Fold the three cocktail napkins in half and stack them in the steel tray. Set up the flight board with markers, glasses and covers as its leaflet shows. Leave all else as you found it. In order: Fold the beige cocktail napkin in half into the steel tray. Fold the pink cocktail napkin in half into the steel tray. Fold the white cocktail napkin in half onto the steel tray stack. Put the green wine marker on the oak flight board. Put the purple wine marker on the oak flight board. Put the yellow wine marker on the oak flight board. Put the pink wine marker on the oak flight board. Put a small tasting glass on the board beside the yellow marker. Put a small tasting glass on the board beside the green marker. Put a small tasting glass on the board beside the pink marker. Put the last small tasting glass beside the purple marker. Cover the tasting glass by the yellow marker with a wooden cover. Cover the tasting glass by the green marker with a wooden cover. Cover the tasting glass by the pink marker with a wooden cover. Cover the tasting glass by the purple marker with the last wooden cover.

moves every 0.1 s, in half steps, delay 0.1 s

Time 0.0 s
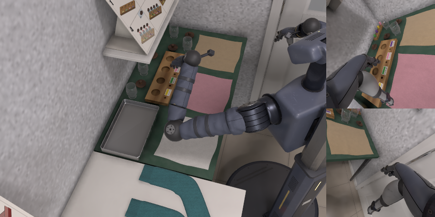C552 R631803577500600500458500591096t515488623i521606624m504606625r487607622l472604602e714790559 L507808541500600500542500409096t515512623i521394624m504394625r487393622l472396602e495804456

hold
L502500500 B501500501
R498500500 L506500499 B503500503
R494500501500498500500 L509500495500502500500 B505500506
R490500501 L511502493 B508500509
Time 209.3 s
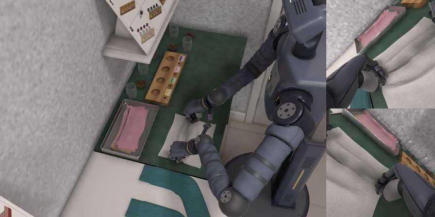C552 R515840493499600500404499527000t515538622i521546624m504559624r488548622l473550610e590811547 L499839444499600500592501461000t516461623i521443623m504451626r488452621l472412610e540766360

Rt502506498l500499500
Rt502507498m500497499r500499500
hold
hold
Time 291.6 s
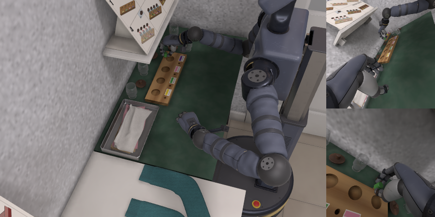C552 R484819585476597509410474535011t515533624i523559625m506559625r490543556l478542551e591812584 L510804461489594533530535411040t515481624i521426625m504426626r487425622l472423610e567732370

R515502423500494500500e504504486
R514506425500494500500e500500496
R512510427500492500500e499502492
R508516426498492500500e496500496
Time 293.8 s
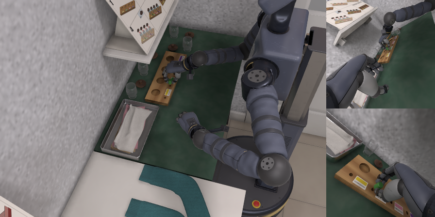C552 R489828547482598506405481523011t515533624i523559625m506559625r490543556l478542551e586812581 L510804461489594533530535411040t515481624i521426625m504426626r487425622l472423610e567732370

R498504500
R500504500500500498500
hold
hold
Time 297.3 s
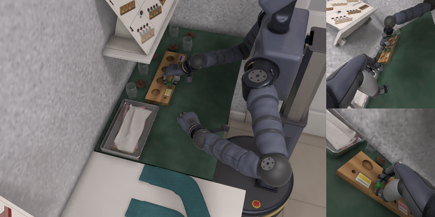C552 R489833547484598507404483523010t515533624i523559625m506558625r490543556l478542551e585811581 L510804461489594533530535411040t515481624i521426625m504426626r487425622l472423610e567732370

hold
R500510500t501508498i499497499m500496498
R500506500t500501500i500499500m500499500
R500502500t500498500i500501500m500501500
R500500500t500497500i500503500m500502500
R500498500t500496500i500504500m500504500
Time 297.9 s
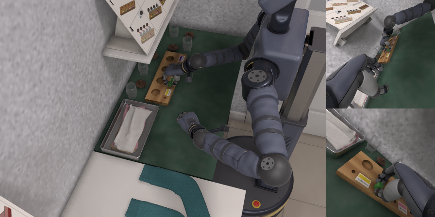C552 R489832547484599507404483523013t515532625i524560625m506559625r490543556l478542551e585811581 L510804461489594533530535411040t515481624i521426625m504426626r487425622l472423610e567732370

Rt500493500i500508500m500509500r500499502l500499501
Rm500509500r500497503l501497503
Rt500496500m500506500r500498506l501498505
Rt500499500i500502500r500499504
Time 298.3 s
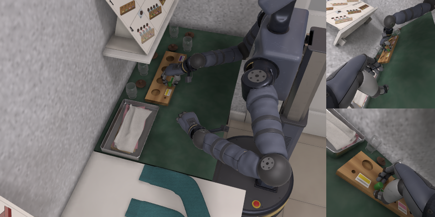C552 R489832547485599507404483523027t515525624i524567625m506567625r490542557l478541552e585811581 L510804461489594533530535411040t515481624i521426625m504426626r487425622l472423610e567732370

Rr500500503l500500502
Rr500500502l500500503
Rr500500502
Rr500500502l500500503
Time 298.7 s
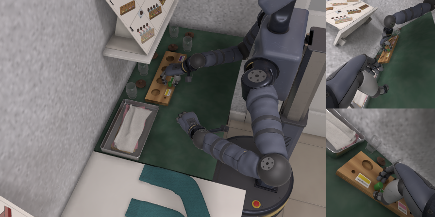C552 R489832547485599507404483523030t515524624i524569625m506569625r490541562l479539556e585811581 L510804461489594533530535411040t515481624i521426625m504426626r487425622l472423610e567732370

R500496500r500500502
R500486500r500500502
R500470502r500500502
R500458504l501500501
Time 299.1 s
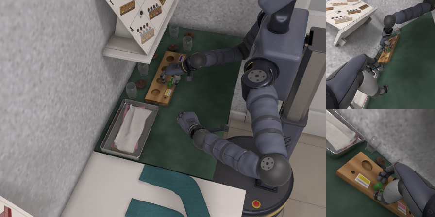C552 R489831547485599507404483523030t515524624i524569625m506569625r490541565l478539559e585811581 L510804461489594533530535411040t515481624i521426625m504426626r487425622l472423610e567732370

R498454518500502502500
R493460544500506504500
R489474565500508502500
R487486577500510502500
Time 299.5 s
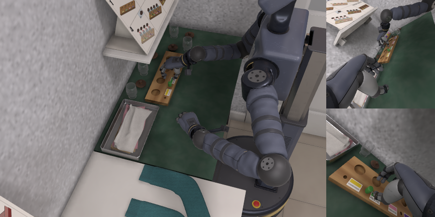C552 R488822551483598507405482525030t515524624i524569625m506569625r490541566l479539560e582810583 L510804461489594533530535411040t515481624i521426625m504426626r487425622l472423610e567732370

R487492581500510502500e505486541
R487492579502510502500e507484541
R487492579502510502500e506486535
R487494579500510502500e509488531
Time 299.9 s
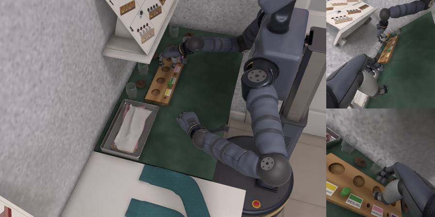C552 R485819568482598508407481532030t515524624i524569625m506569625r490541566l479539560e583807591 L510804461489594533530535411040t515481624i521426625m504426626r487425622l472423610e567732370

R489494579500510504500e507488531
R489492579500512504500e507486531
R487492579500512502500
R487492579502510502500
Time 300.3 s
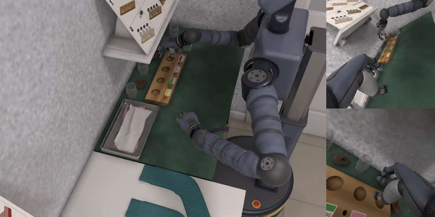C552 R482818585481598509410479539030t515524624i524569625m506569625r490541566l479539560e585804597 L510804461489594533530535411040t515481624i521426625m504426626r487425622l472423610e567732370

R487494577502510502500
R487494577500510502500
R487494579500510504500
R489494581502510504500
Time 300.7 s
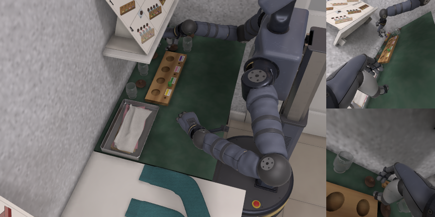C552 R480817602481598511414478546030t515524624i524569625m506569625r490541566l479539560e585801603 L510804461489594533530535411040t515481624i521426625m504426626r487425622l472423610e567732370

R489496579502510502500
R489500579500510502500
R489506577500510502500
R489508577500508500500
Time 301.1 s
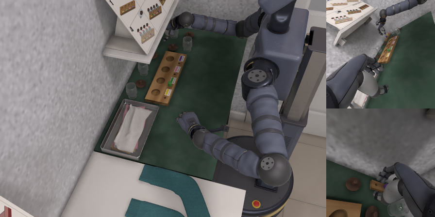C552 R477816619480597512418476552030t515524624i524569625m506569625r490541566l479539560e584798607 L510804461489594533530535411040t515481624i521426625m504426626r487425622l472423610e567732370

R491510580500508500500
R491512580500508500500
R488518569502506500500
R486526553502504500500
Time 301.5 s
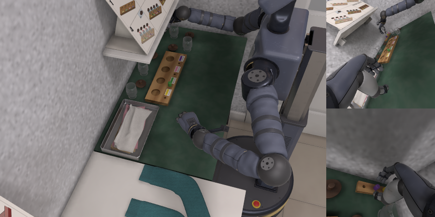C552 R475818636481597513421476557030t515524624i524569625m506569625r490541566l479539560e582795610 L510804461489594533530535411040t515481624i521426625m504426626r487425622l472423610e567732370

R486530533
R490528517
R493520509
hold
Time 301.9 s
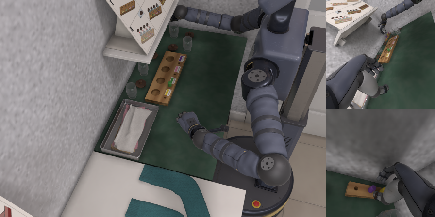C552 R472824645481597514422476558030t515524624i524569625m506569625r490541566l479539560e579793611 L510804461489594533530535411040t515481624i521426625m504426626r487425622l472423610e567732370

hold
R500500498
hold
R500502500
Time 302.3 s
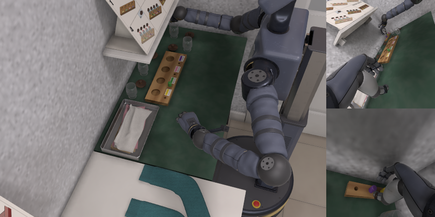C552 R472825645481597514422476558030t515524624i524569625m506569625r490541566l479539560e579794610 L510804461489594533530535411040t515481624i521426625m504426626r487425622l472423610e567732370

R498504502
R498510502500502500500
R498514502
R498518502
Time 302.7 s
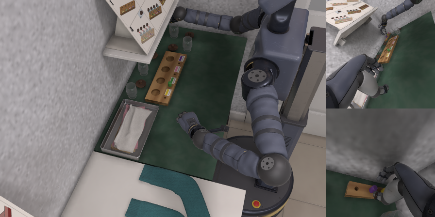C552 R471826645481597515422476558030t515524624i524569625m506569625r490541566l479539560e579794610 L510804461489594533530535411040t515481624i521426625m504426626r487425622l472423610e567732370

R496522502e498500500
R498524502
R500520502
R500518500
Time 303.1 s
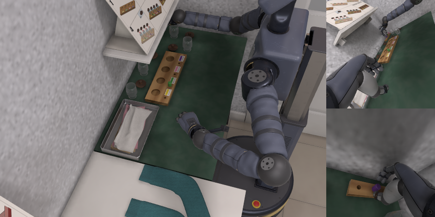C552 R471831646481597515423476559030t515524624i524569625m506569625r490541566l479539560e578794609 L510804461489594533530535411040t515481624i521426625m504426626r487425622l472423610e567732370

R500512500
R500508500
hold
hold
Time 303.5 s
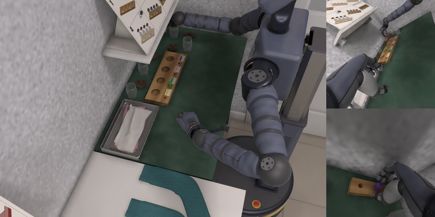C552 R471834646481597515423476559030t515524624i524569625m506569625r490541566l479539560e578795609 L510804461489594533530535411040t515481624i521426625m504426626r487425622l472423610e567732370

hold
Rt500505500i500496500m500496500
hold
Rt500505500i500496500m500495500
Rt500505500i500496500m500495500
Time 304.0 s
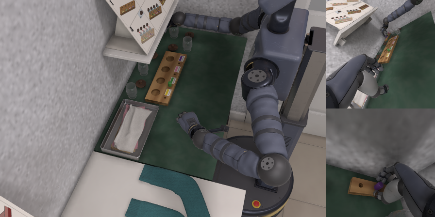C552 R471834646481597515423476559024t515527625i524566625m506567625r490541566l479539560e578795608 L510804461489594533530535411040t515481624i521426625m504426626r487425622l472423610e567732370

Rt500504500i500496500m500496500
Rt500504500i500496500m500495500
Rt500505500i500495500m500495500
Rt500500499i500495500m500501500
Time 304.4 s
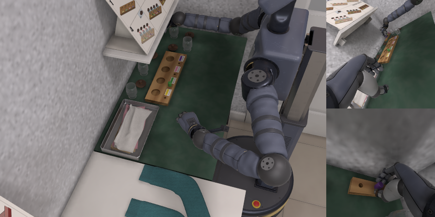C552 R471834646481597515423476559015t515532625i524562625m506562625r490541566l479539560e578795609 L510804461489594533530535411040t515481624i521426625m504426626r487425622l472423610e567732370

R500500500i500497500m500501500
Rt500508497i499498499m500496498l500500499
Rt501515496i499497498m500493497r500500497l500500497
Rt501511498i499498499m500495499
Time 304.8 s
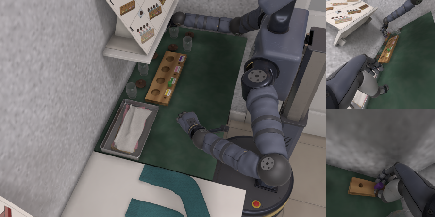C552 R471834646481597515423476559014t515531624i524559626m506562625r490541566l479539560e578795609 L510804461489594533530535411040t515481624i521426625m504426626r487425622l472423610e567732370

Rt501511498i499496499m500495499r500500497
Rt501511497m500494498r500500497l501501498
Rt501512497i499494498m500493497l501501498
Rr500500497l501501498
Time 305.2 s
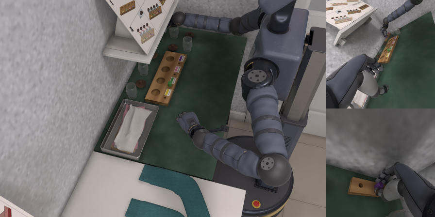C552 R471834646481597515423476559012t515534624i523560626m506561626r490540562l479539557e578795608 L510804461489594533530535411040t515481624i521426625m504426626r487425622l472423610e567732370

Rt501512496m499493497r500500497l500500498
Rl500500498
Rr500501497l500500498
R500498500
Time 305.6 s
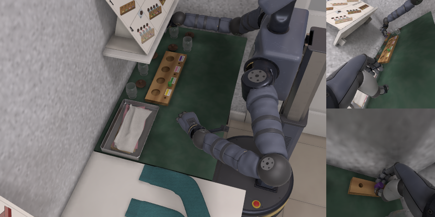C552 R471834646481597515423476559011t515534624i523559625m506561625r491540559l479540554e578795608 L510804461489594533530535411040t515481624i521426625m504426626r487425622l472423610e567732370

R500494500l500501498
R500490500
R500486502r499501499
R500484502
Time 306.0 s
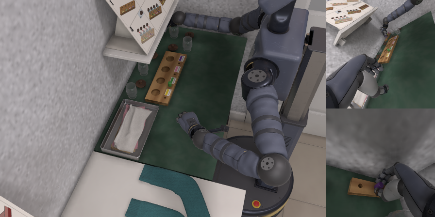C552 R471833646481597515423476559011t515534624i523559625m506561625r491541557l479541552e578794609 L510804461489594533530535411040t515481624i521426625m504426626r487425622l472423610e567732370

R500484500
R500486500
R500488500
R500492500
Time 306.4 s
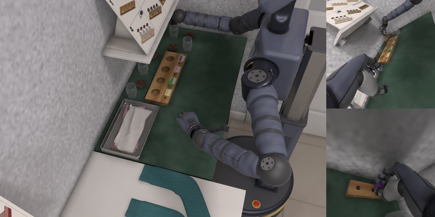C552 R471830646481597515423476559011t516534624i523559625m506561625r490542556l479541551e578794609 L510804461489594533530535411040t515481624i521426625m504426626r487425622l472423610e567732370

hold
hold
R502490500
R502478498
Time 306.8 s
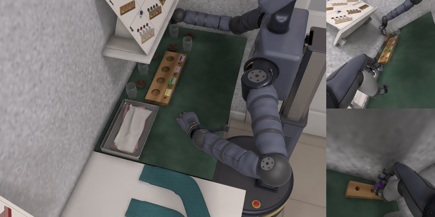C552 R471829646481597515423476559011t516534624i523559625m506561625r490542556l479541551e578794610 L510804461489594533530535411040t515481624i521426625m504426626r487425622l472423610e567732370

R502466496
R505460491t500512496r500501499
R513462473500498500500
R521470456500496500500
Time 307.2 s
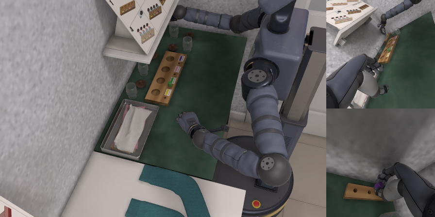C552 R471822645481597515423476559011t515534624i523559625m506561625r490542556l479541551e578793611 L510804461489594533530535411040t515481624i521426625m504426626r487425622l472423610e567732370

R528484445498492500500
R529494441498492500500
R529502437498492498500t500513496m500492497
R529502437498492498500t500514496i499494498
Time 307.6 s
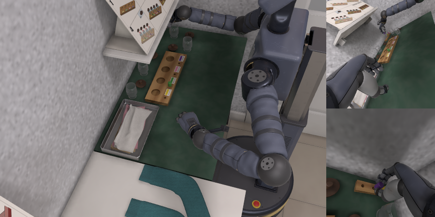C552 R476818634480597513420476555011t515534624i523559625m506561625r490543556l479541551e584795611 L510804461489594533530535411040t515481624i521426625m504426626r487425622l472423610e567732370

R529502437500492498500e530510497
R529500437500490498500
R529500437498490498500
R529502439498492498500
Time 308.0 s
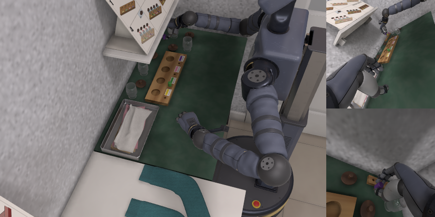C552 R483818620480597512417477550011t515534624i523559625m506561625r490543556l479541551e591798609 L510804461489594533530535411040t515481624i521426625m504426626r487425622l472423610e567732370

R529502437498492498500
R529502437498492498500t500515495m500492496l500501500
R531506439498490500500
R533512441498490498500t501516495m500491496
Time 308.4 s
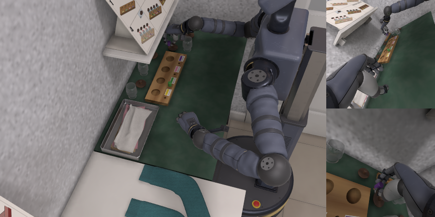C552 R489819607481598510413478545011t515534624i523559625m506561625r490543556l478542551e595801607 L510804461489594533530535411040t515481624i521426625m504426626r487425622l472423610e567732370

R534520443500490498500
R532524447500490498500i499493497
R529526455498490498500t501517494m499491496
R524524464498492498500
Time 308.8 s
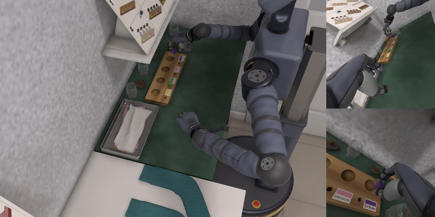C552 R496823594481598508410479539011t515534624i523559625m507561625r490543556l478542551e602803604 L510804461489594533530535411040t515481624i521426625m504426626r487425622l472423610e567732370

R519520474498494498500
R514514483
R507508493500498500500
hold
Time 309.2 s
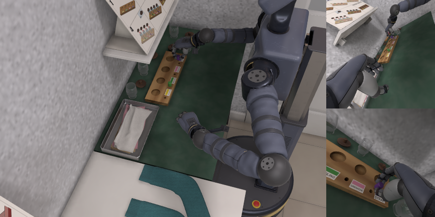C552 R501827588482598507408481535010t515534624i524559625m506560625r490543556l478542551e606804602 L510804461489594533530535411040t515481624i521426625m504426626r487425622l472423610e567732370

hold
R500500500
R500502498500500498500
R500506496500500496500
R500508496500500496500
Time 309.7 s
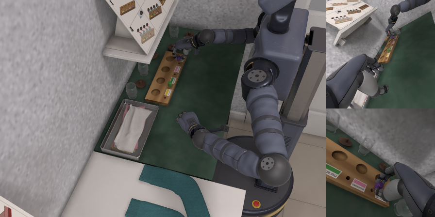C552 R501827588482598507408481534010t515534624i524559625m506560625r490543556l478542551e606804602 L510804461489594533530535411040t515481624i521426625m504426626r487425622l472423610e567732370

R502508496502500496500
R502506498
R500502498500500498500
hold
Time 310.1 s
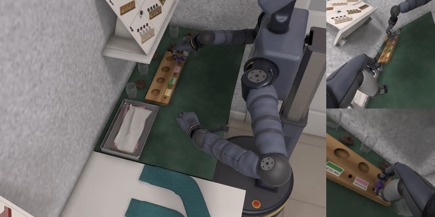C552 R501829587485599508408483534010t515534624i524559625m506560625r490543556l478542551e606805601 L510804461489594533530535411040t515481624i521426625m504426626r487425622l472423610e567732370

R500500500
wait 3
R500500500
hold
R500502500
R500504500
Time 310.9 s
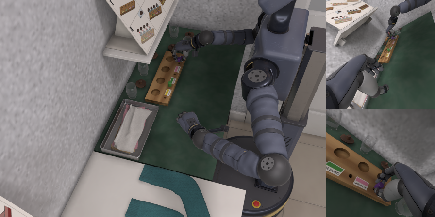C552 R501829587485599508407484534010t515534624i524559625m506560625r490543556l478542551e605805601 L510804461489594533530535411040t515481624i521426625m504426626r487425622l472423610e567732370

R500506500
R500506500
R500506500
R500506500
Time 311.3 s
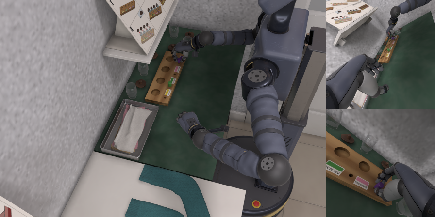C552 R501830587485599508407484534010t515534624i524559625m506560625r490543556l478542551e606805601 L510804461489594533530535411040t515481624i521426625m504426626r487425622l472423610e567732370

R500506500
R500506500
R500506500
R500508500
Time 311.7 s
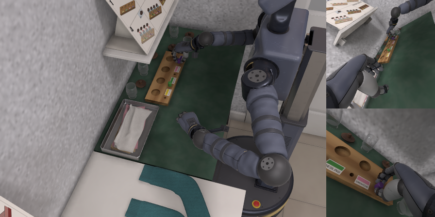C552 R501832587485599507407484534010t515534624i524559625m506560625r490543556l478542551e606805601 L510804461489594533530535411040t515481624i521426625m504426626r487425622l472423610e567732370

R500508500
hold
R502506500
hold
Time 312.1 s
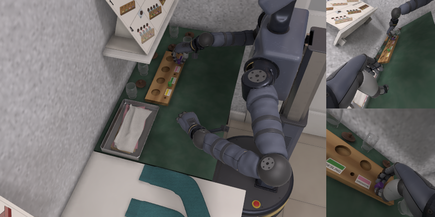C552 R501832587485599508407483534010t515534624i524559624m506560625r490543556l478542551e606805601 L510804461489594533530535411040t515481624i521426625m504426626r487425622l472423610e567732370

R500506500
hold
hold
Rt501513496i499496499m500493497
R500504500t500504499i500499500m500497499
